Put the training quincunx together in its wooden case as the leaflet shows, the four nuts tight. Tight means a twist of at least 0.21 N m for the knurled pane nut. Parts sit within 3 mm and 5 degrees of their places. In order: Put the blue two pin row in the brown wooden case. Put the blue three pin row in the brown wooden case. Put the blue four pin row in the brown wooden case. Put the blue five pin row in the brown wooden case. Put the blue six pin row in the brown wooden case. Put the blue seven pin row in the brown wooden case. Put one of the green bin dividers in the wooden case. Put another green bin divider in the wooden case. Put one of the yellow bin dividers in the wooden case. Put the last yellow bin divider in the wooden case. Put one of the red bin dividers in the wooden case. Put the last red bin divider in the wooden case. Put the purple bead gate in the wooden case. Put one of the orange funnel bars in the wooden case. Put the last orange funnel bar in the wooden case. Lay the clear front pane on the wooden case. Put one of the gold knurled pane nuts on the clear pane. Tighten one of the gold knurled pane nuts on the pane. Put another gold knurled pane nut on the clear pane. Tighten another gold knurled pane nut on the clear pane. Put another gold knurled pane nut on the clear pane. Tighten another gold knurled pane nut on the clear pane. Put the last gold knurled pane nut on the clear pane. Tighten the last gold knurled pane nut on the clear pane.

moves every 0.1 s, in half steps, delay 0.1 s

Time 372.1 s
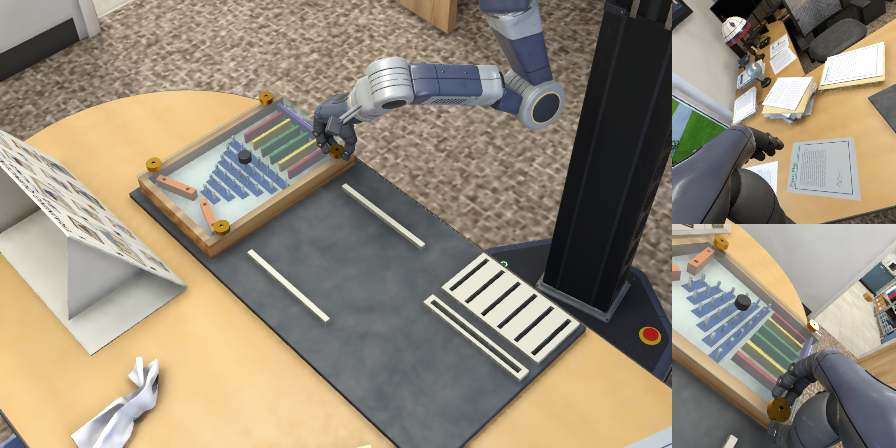C549 R490779533500600500426500567022t513527624i525565626m506564625r490541557l478540552e575760542 L624694407500600500558500582096t515512623i521394624m504394625r487393622l472396602e689702428

R501500501497418500500t501495500i500507500m500508500r500500502l501500502
R501498501499408501500t501497500i499505500m500507500r500500506l501498503
R500498503500404503500m501505500l500499505
R498500504500404503500m501501500r500499503
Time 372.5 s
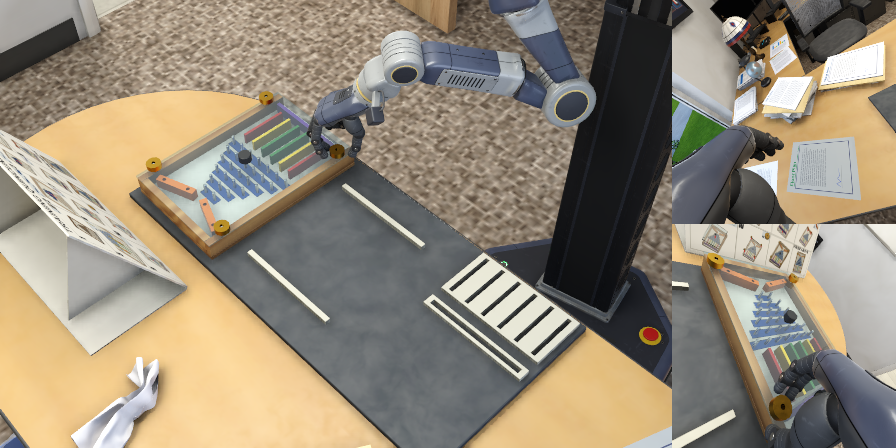C549 R490780532502600500401502511034t515522624i524571626m506572625r490540561l479539555e587755538 L625694407500600500558500582096t515512623i521394624m504394625r487393622l472396602e689702428

R497500506499402501500m500499500r500500502l500500502
R498500504499398501500t500503501i500496500m500497500r500500503l501500503
R499498501499394501500t500504501i500493500m500495500
R499498501500390500500t500505500i500493500m500495500
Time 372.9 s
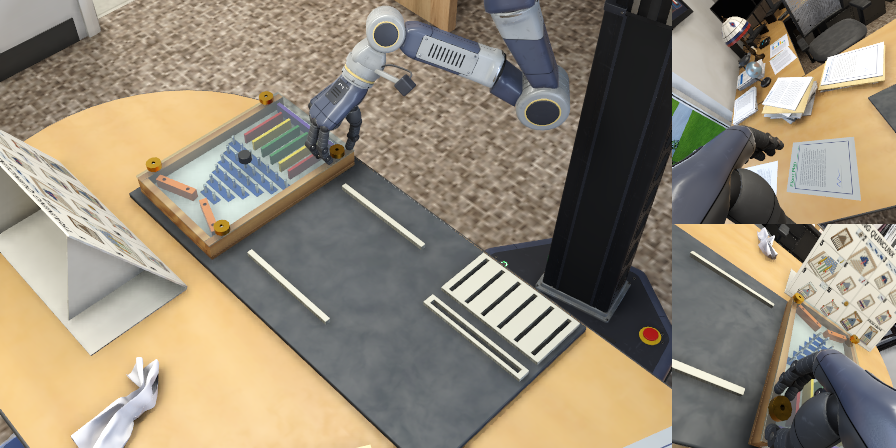C549 R490780533500600500415501448033t515523624i524571626m506572625r490540564l479538558e580758540 L624694407500600500558500582096t515512623i521394624m504394625r487393622l472396602e689702428

R500498503499408499500t500506500i500493500m500495500
R500498503499438499500t500506500i500493500m500495500
R500500503499468499500t500501500i500497500m500495500
R500500503500488500500t500500499i499498499m500497500
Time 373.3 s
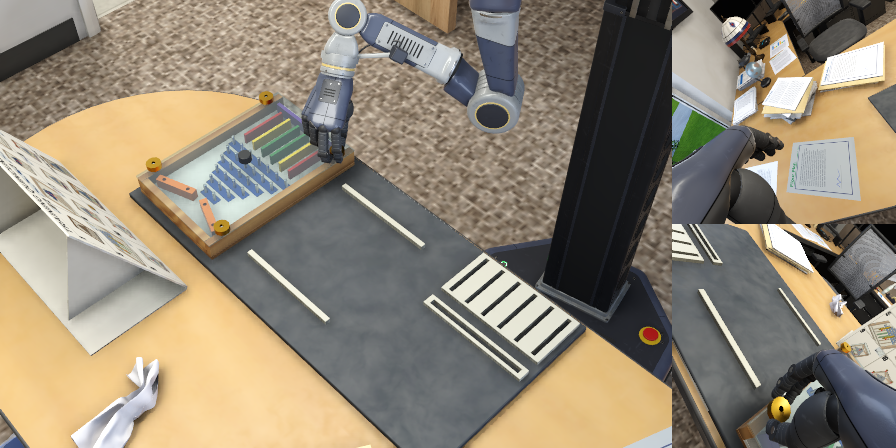C549 R490779533500600500468500405021t515528625i525563627m506565626r490540566l479539560e561762543 L624694407500600500558500582096t515512623i521394624m504394625r487393622l472396602e689703428

Rt500509498i499494498m500498499r500500499l500501499
Rt500516496i498490497m500495497r500500497l500500498
R501500504499502499500t500518495i498489497m500493497l501500497
R500500503499516499500r500500497l501500497
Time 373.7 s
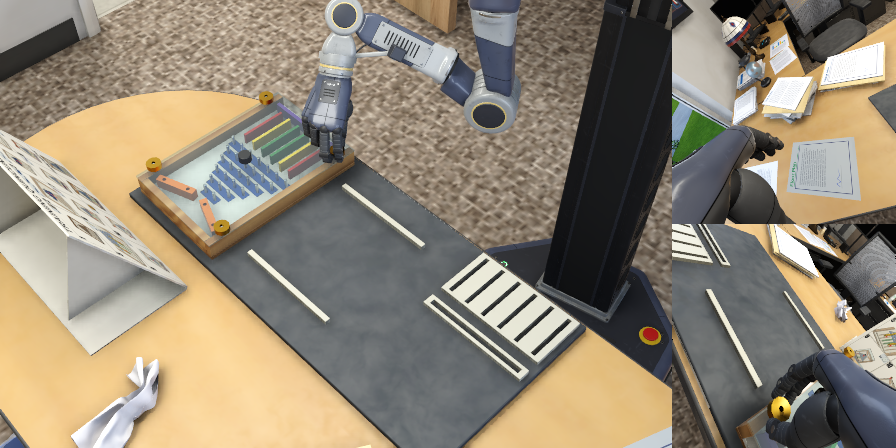C549 R490779533500600500470500404019t516529625i524562626m506564625r490540564l479539558e559762544 L624694407500600500558500582096t515512623i521394624m504394625r487393622l472396602e689703428

R500500503500536500500r500500497
R500502503503568500500t501517495m499492497l500500497
R500502503501596499500t502518494i498488496m499491496r500500497e598482478
R500502503500606500500l500500498
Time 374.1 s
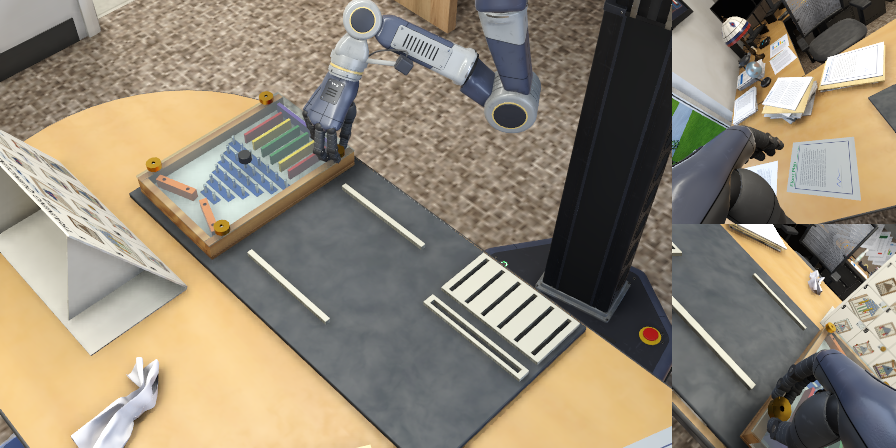C549 R490779533501600500436501423019t515530625i524562626m506565625r491540561l479539555e568761542 L624694407500600500558500582096t515512623i521394624m504394625r487393622l472396602e689702428

R500502503500604500500r499500497l500501498
R500502503501598501500e567474489
R500502503501596501500
R500502503500596500500r500501499l500501499
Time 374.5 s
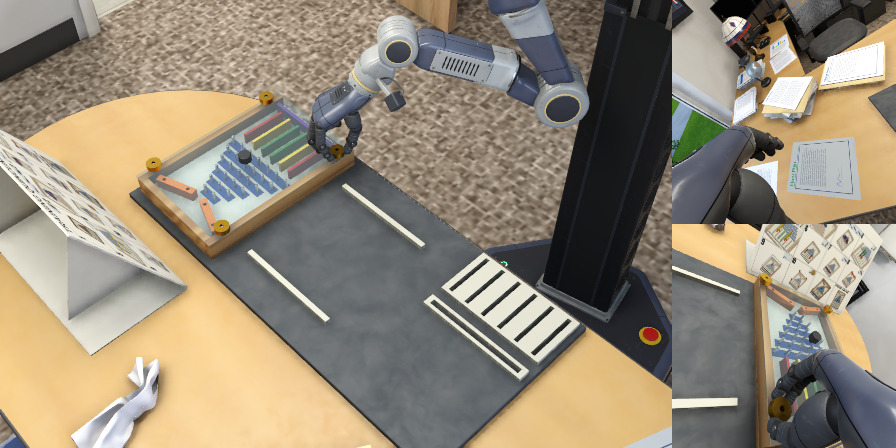C549 R490780532501600500401501490018t515530624i524562626m506564625r490540558l479540553e586756539 L625694407500600500558500582096t515512623i521394624m504394625r487393622l472396602e689702428

R500502503500596500500
R500500503501594499500t502516495i498490497m500492497r500501499
R501500504501580499500t501507499i499495499m500496499
R501500504500560500500t500499500i500501500m499500500r500499501l500499501
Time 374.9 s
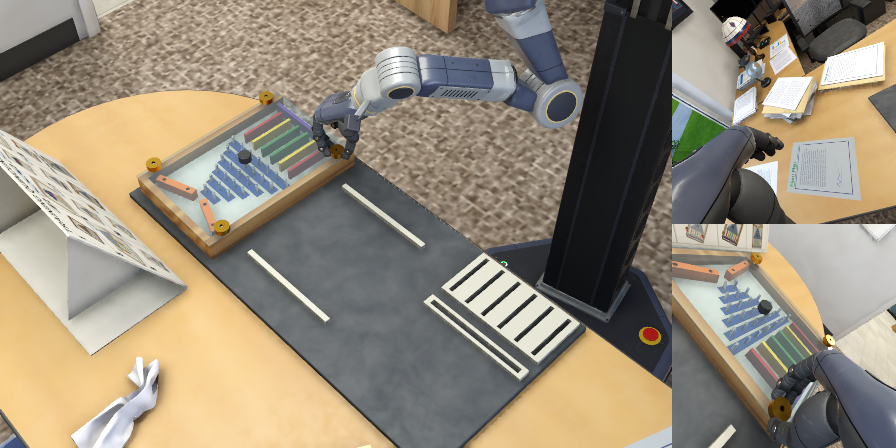C549 R490779532500600500418500557019t515530624i524562626m506565625r490541557l478541552e582758540 L624694407500600500558500582096t515512623i521394624m504394625r487393622l472396602e689702428

R501500504500522500500t500498500i500502500m500502500r500499501e479506501
R500500503500480500500t500498500i500503500m500503500
R501500501499444499500t500497500i500504500m500504500
R501500501499418499500t500494500i499509499m500506500r500500502l501500502
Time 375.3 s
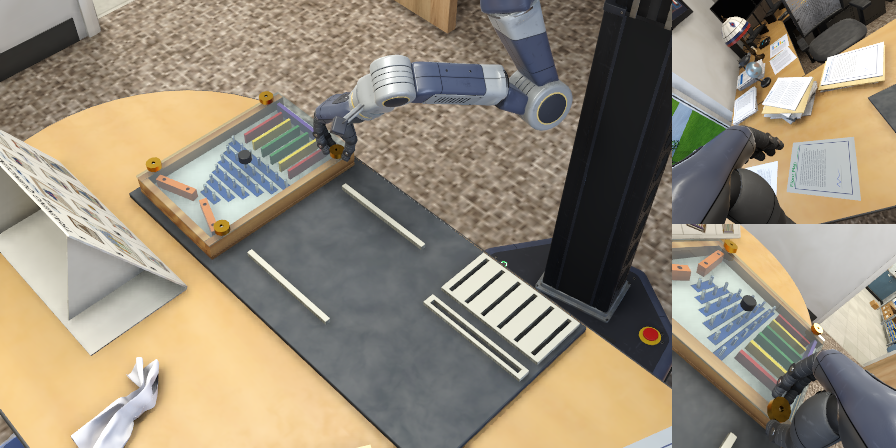C549 R490780533500600500421500561025t515526625i524565626m506567625r490540558l478540553e578759541 L624694407500600500558500582096t515512623i521394624m504394625r487393622l472396602e689702428

R500500503499406501500t500496500i499507499m500503500l501499504
R500498503500404503500i500504500r500501504l500500503
R498498504500404503500r500500504l500500502
R497498503499402501500i500499500r500500504l500500502
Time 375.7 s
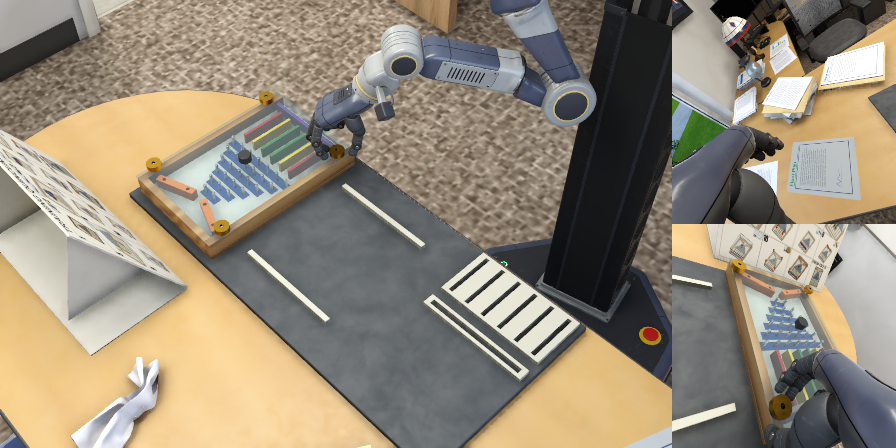C549 R490780533501600501400501495034t515522625i524572626m506571625r490540561l478539556e588755539 L625694407500600500558500582096t515512623i521394624m504394625r487393622l472396602e689703428

R497498503499398501500t500503500i500496500m500498500r500500504l501500503
R497498503499394501500t500506500i500493500m500495500
R499498501497390500500t500506500i500493500
R500498503497408500500t500505500i500493500m500495500l500500501
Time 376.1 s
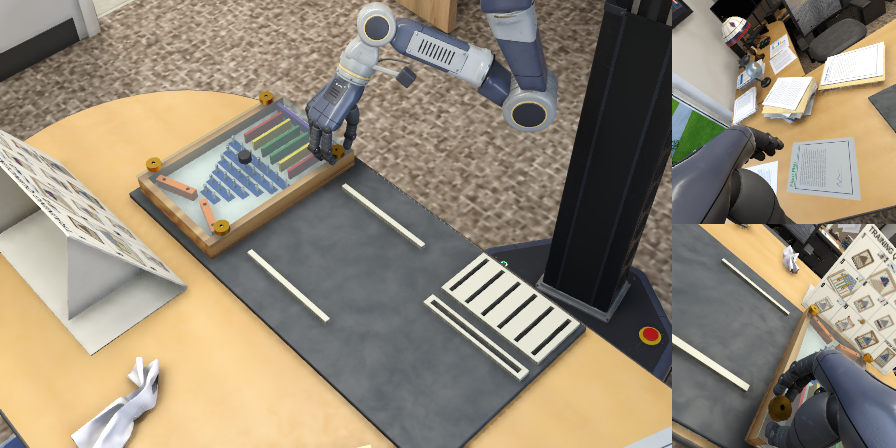C549 R490780533500600501433501426026t515526625i524567626m506568625r490540566l479539559e575760541 L624694407500600500558500582096t515512623i521394624m504394625r487393622l472396602e689703428

R498498504497436500500t500505500i500493500m500495500
R500498503499464499500t500500499i500498500m500495500
R501498501500486500500t500505498i499495498m500499499
Rt501512497i498492497m500497498r500500497l500500498
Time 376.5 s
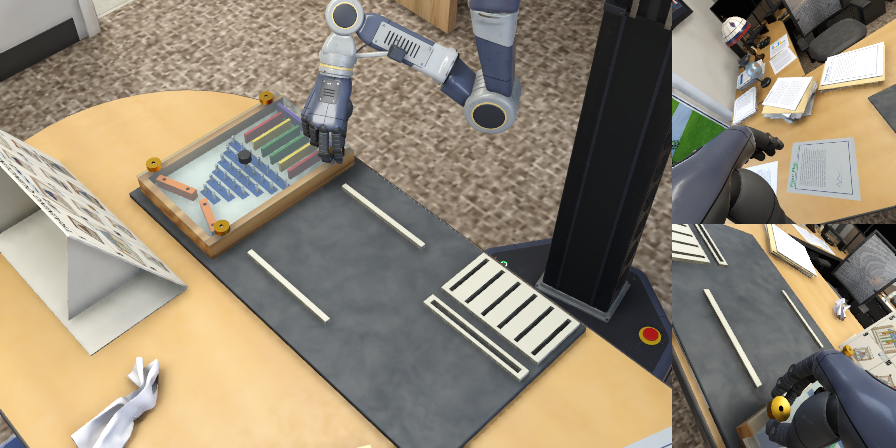C549 R490779533500600500469500405022t515527625i525564627m506564626r490540566l479539560e559762544 L624694407500600500558500582096t515512623i521394624m504394625r487393622l472396602e689703428

Rt501519495i498489497m500494497
Rt501516496i498490497r500500497l501500497
R501500501499514499500t502514496m500495498r500500497
R501500501500534500500t502511497i499491497r500500497l501501498
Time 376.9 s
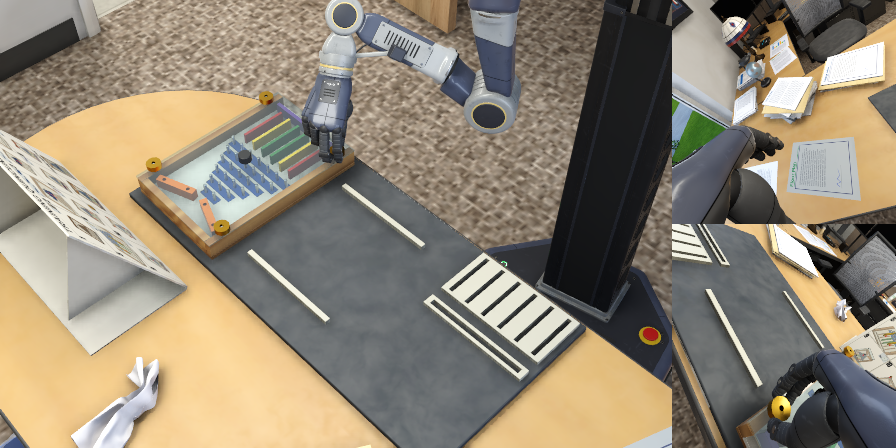C549 R490780533500600500469500405019t515529624i524564626m506564625r490540563l479539557e559763544 L624694407500600500558500582096t515512623i521394624m504394625r487393622l472396602e689702428

R501500501501564499500r500500497l501500498
R501500501501594499500t503512497r500500497l500500498e595482478
R501500501500606500500t503514496i498491497l500500498
R501500501500604500500t504516495i498490497m500494497r500501497l500500498
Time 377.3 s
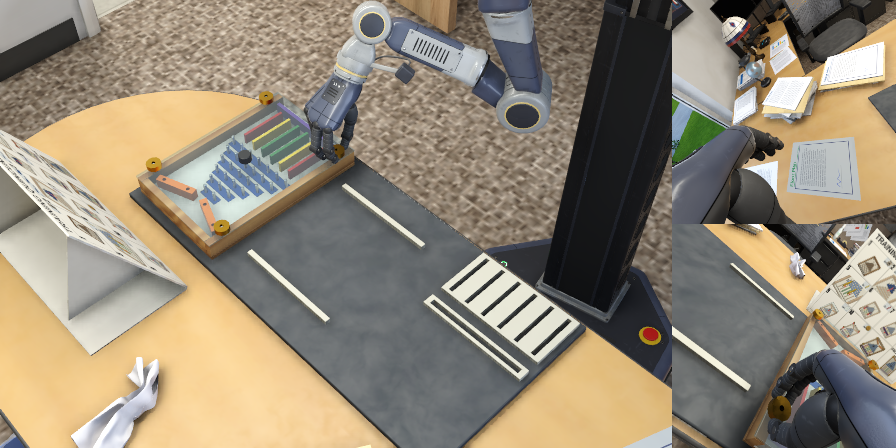C549 R490780533501600500423501436020t514529624i525563626m506564625r490540559l479540554e573761541 L624694407500600500558500582096t515512623i521394624m504394625r487393622l472396602e689702428

R501500501501598501500t504517495i498489497m500493497l500501498
R501500501501596501500e547480491
R500500500500596500500r499501499l500501499
R500500500500596500500l500501499
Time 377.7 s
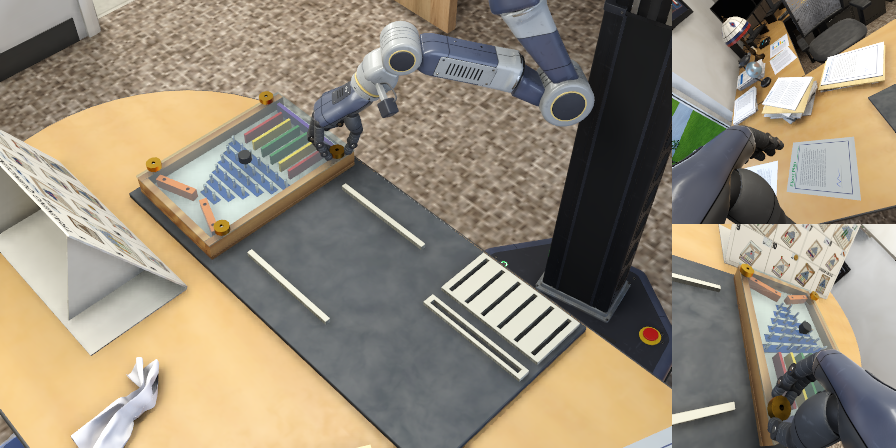C549 R490780533501600500400501506019t514530624i525564626m506564625r490541557l479541552e588755539 L624694407500600500558500582096t515512623i521394624m504394625r487393622l472396602e689702428

R499500501501594501500t504515495
R499500501501582501500t502507499i499495499m500497499
R500500503501562501500t500501500i500501500m500501500r501500500l500499501
R500498503501526499500t500499500i500502500m500502500
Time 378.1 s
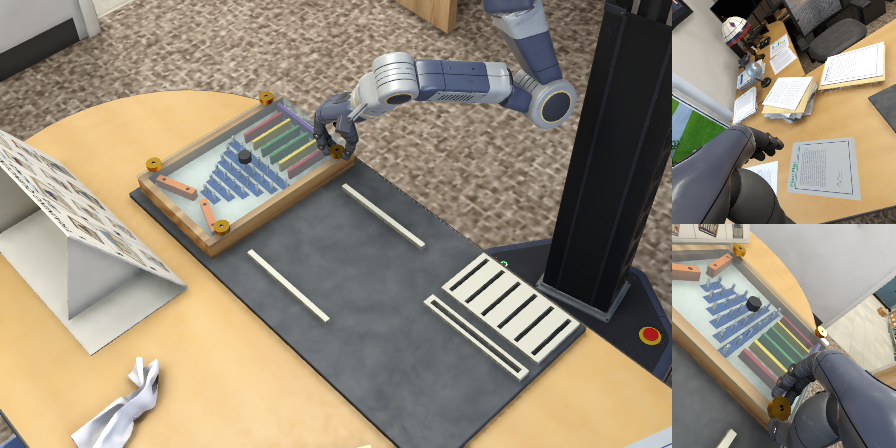C549 R490780533499600500424500565020t514529624i525564626m506564625r490542557l478541551e580758541 L624694407500600500558500582096t515512623i521394624m504394625r487393622l472396602e689702428

R500498503500486497500t500498500i500503500m500503500
R500500503499448499500t501497500i500504500m500504500e554480479
R501500501500420500500t501495500i500507500m500505500r499499502l501500502
R501500501500408500500i499505499r499499504
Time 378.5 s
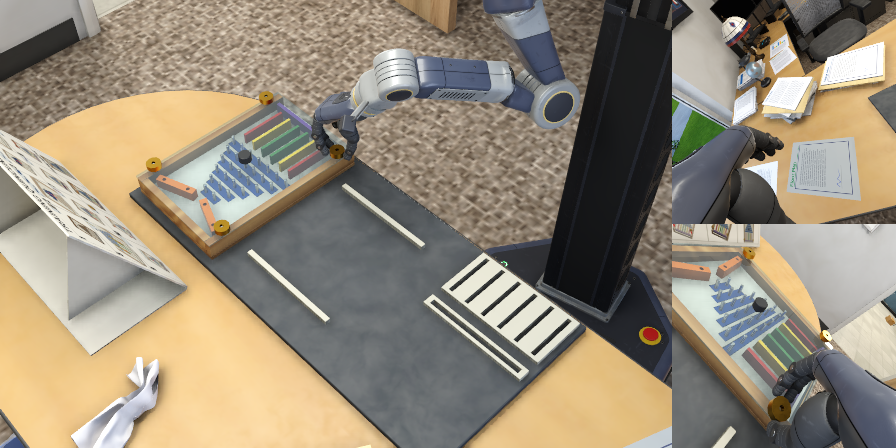C549 R490780533501600500413501549027t514526624i525568626m506568625r491542557l478540552e581758540 L624694407500600500558500582096t515512623i521394624m504394625r487393622l472396602e689702428

R500500503499406501500l501499505
R498500504499406501500r500499506l500499504
R498498504499402501500l500499504
R500500503499398501500t500502500i500499500r500500504l500500503
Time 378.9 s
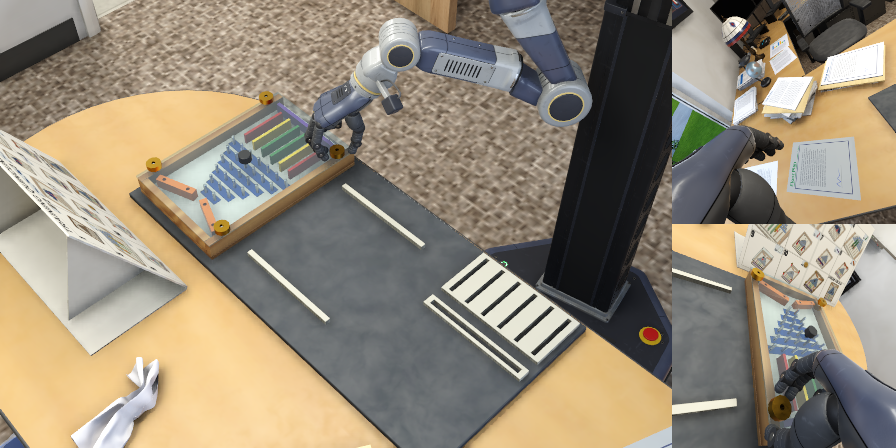C549 R490780533501600500402501479034t515522624i524572625m506571625r490540563l479539557e587755539 L625694407500600500558500582096t515512623i521394624m504394625r487393622l472396602e689702428

R499500501499394501500t500506500i500495500m500496500
R499500501499390501500
R500498503497404500500t500505500i500495500m500496500
R500498503499432499500t500504500i500495500m500496500
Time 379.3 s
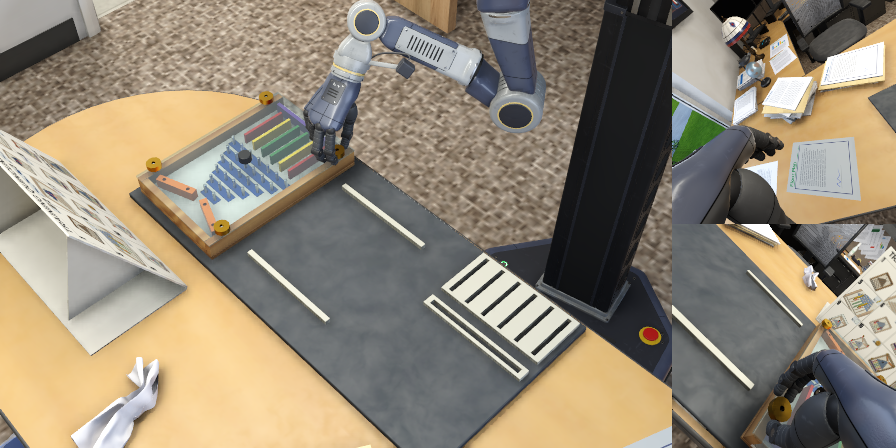C549 R490780533499600500447500415025t515527624i524567625m506568625r490540566l478539560e570761542 L624694407500600501558500582096t515512623i521394624m504394625r487393622l472396602e689703428

R500498503501460499500t500499500i500495500m500496500
Ri500495500m500495500
R500500503499498499500t500505499i499498500m500499500
Rt501512497i499496498m500496498r500500498l501500498
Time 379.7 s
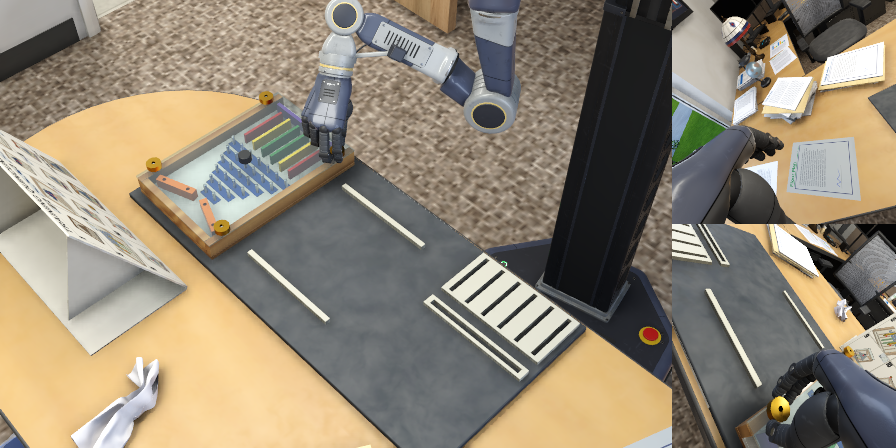C549 R490779533500600500470500405023t515527625i524564626m506565626r490540566l478539560e559762544 L624694407500600500558500582096t515512623i521394624m504394625r487393622l472396602e689703428

Rt501518495i499493497m499494497r500500497
R501502501500512500500t501517495i499491497m499492496l501500497
R501502501500532500500r500500497
R501502501501560499500m500492497r500500497l500500498
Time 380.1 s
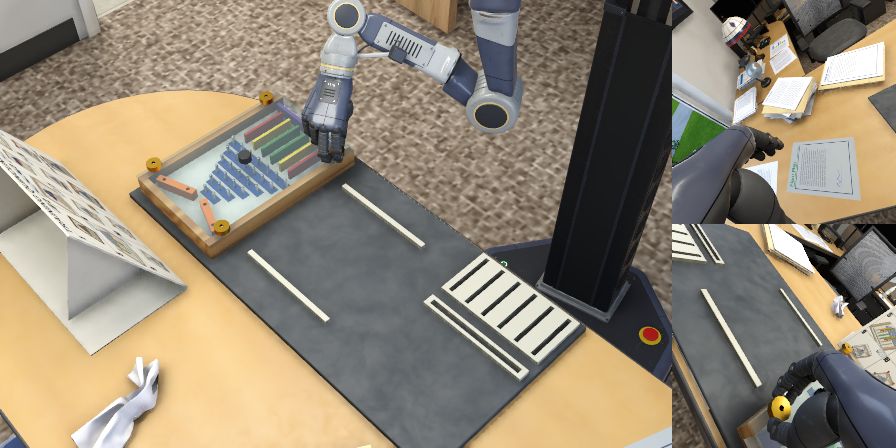C549 R490780533500600500463500407019t515530624i524563625m506564625r490540563l479539557e560762544 L624694407500600500558500582096t515512623i521394624m504394625r487393622l472396602e689702428

R501502501501592499500l500500498e594484480
R501502501500606500500r500500497l500500498
R501502501500604500500
R500502503500598500500r500501497l500501498e572470489
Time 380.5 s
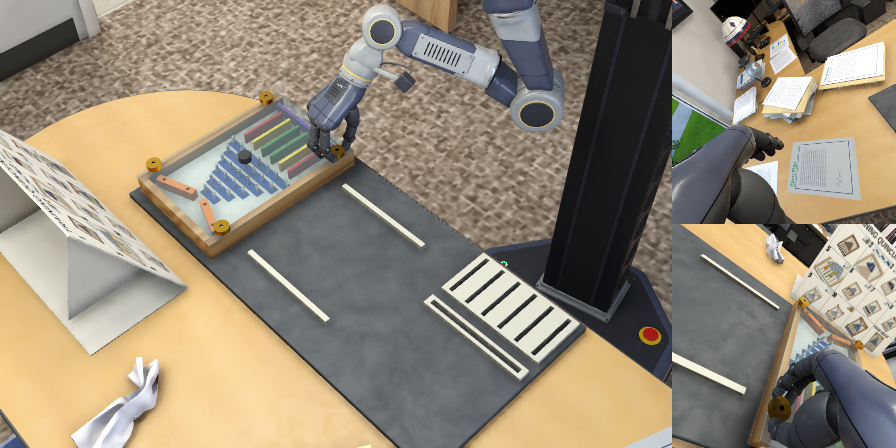C549 R490780533501600500413501451019t514530624i524563625m506565625r490540560l479539554e578759540 L625694407500600500558500582096t515512623i521394624m504394625r487393622l472396602e689703428

R500502503501596501500
R501502501501596501500
R500502503500596500500t503516495r500501499l500501498
R500502503500596500500
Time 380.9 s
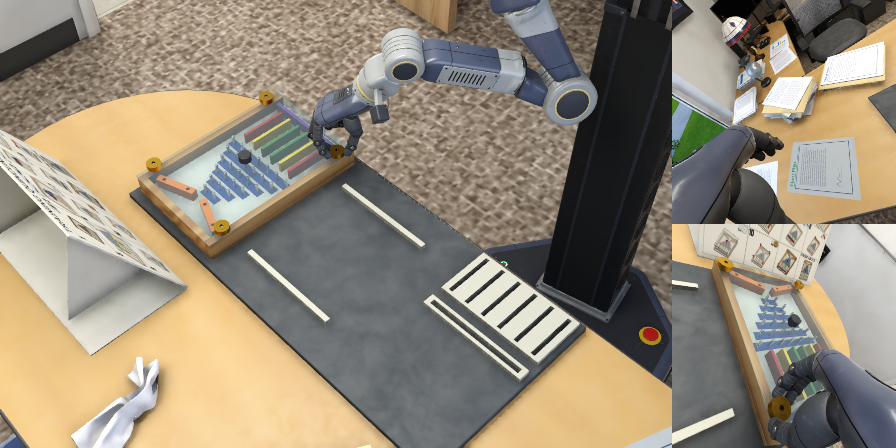C549 R490780533500600500403500522019t514530624i524563625m506565625r490541557l478541553e588755539 L625694407500600500558500582096t515512623i521394624m504394625r487393622l472396602e689702428

R500502503501584499500t501508498i499496499m500496499l500500499
R500500503501564499500t499500500i500499500m500499500r500499501l500499501
R498500504500530500500t499498500i500501500m500501500
R500500503500488500500t500498500i500503500m500503500
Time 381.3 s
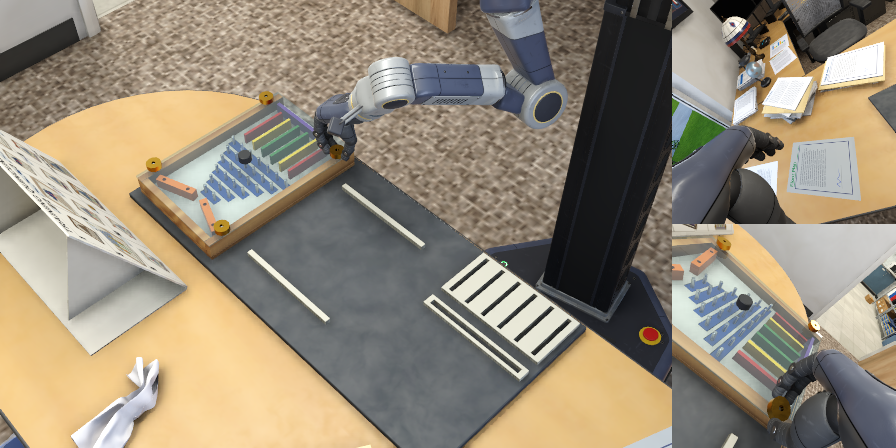C549 R490780533500600500429500570021t514528624i525564625m506565625r490541557l478540552e576759542 L624694407500600500558500582096t515512623i521394624m504394625r487393622l472396602e689702428

R501500501499450499500t500498500i500505500m500504500e556482477
R501500501499422499500t500496500i500506500m500505500r500500502l501500502
R500500503499408501500t501496500l501498503
R500498503499404501500i499503500r500501504l501499505
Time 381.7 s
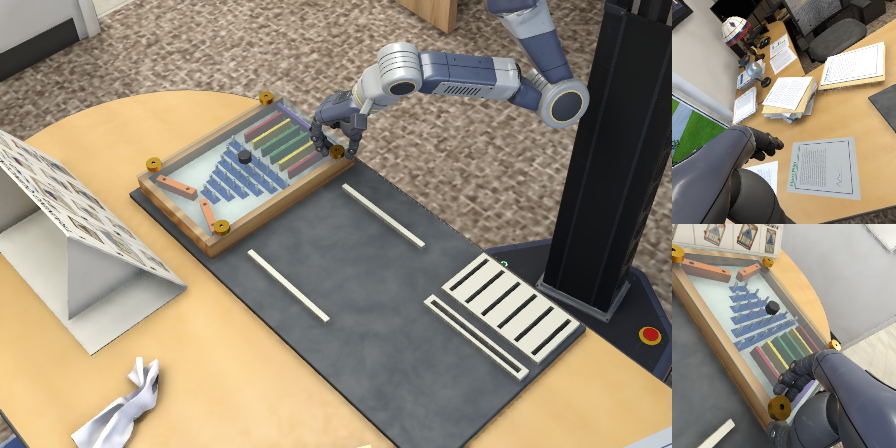C549 R490780532502600500406502534030t514525624i525569625m506570625r490540559l478540553e585756539 L625694407500600500558500582096t515512623i521394624m504394625r487393622l472396602e689702428

R498498504500406503500r500500504
R497498503500404503500t500499500r500500504
R499500501499400501500l500500502
R499498501499394501500t500505500i500495500m500495500r500500503l500500502
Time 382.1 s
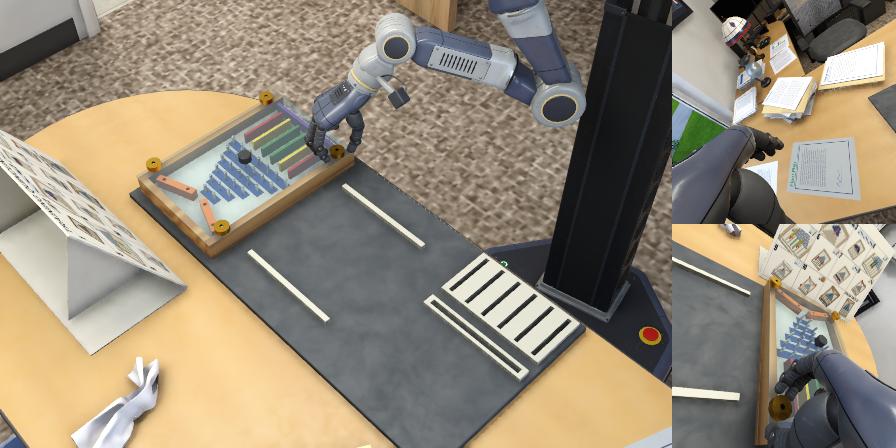C549 R490780533501600501407501462033t515523624i524571625m506571625r490541564l479539558e585756540 L624694407500600500558500582096t515512623i521394624m504394625r487393622l472396602e689702428

R498498504499388501500t500505500
R498498504497402500500i500495500m500495500
R500498503499430499500t500504500i500495500m500495500
R500500503501458499500t500499500i500495500m500495500
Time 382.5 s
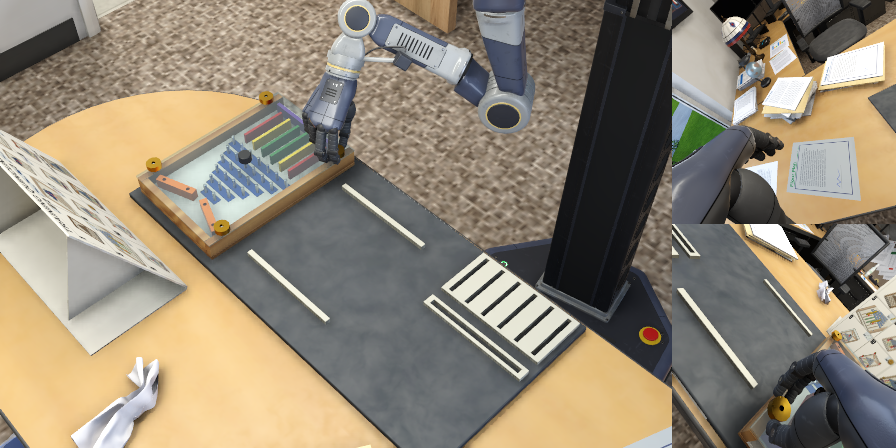C549 R490780533499600500458499409024t515527624i524566625m506566625r491541566l479539560e565762543 L624694407500600500558500582096t515512623i521394624m504394625r487393622l472396602e689703428

Ri500497500m500498500
R503500503499496499500t500506499i499497499m500498499r500500499l500500499
Rt501513497i499494498m500496498r500500497l500500497
Rt502518495i499492497m500493497l501500497
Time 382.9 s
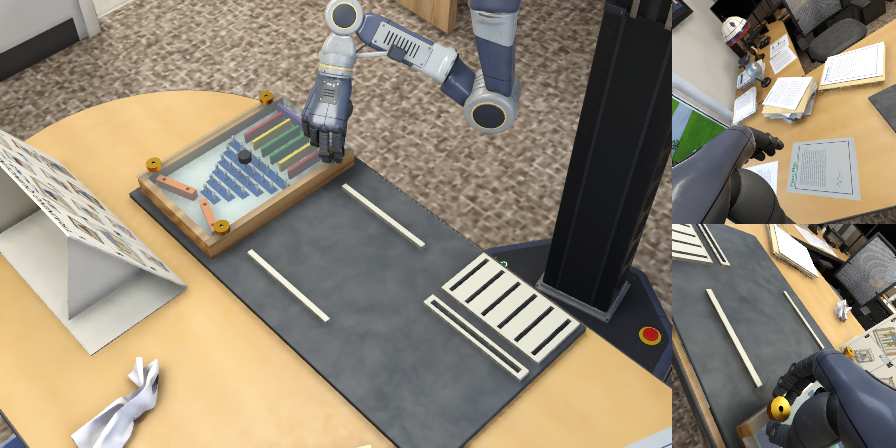C549 R490779533500600500471499404021t515528624i524565626m506564625r491541566l479539559e559762544 L624694407500600500558500582096t515512623i521394624m504394625r487393622l472396602e689703428

R501500501501512499500t502515495i499491497r499500497
R501500501501530499500t502516496i499490497m500491497r499500497l501501498
R503502500500558500500l500500498
R503502500500590500500r500500497l500500498e594484480
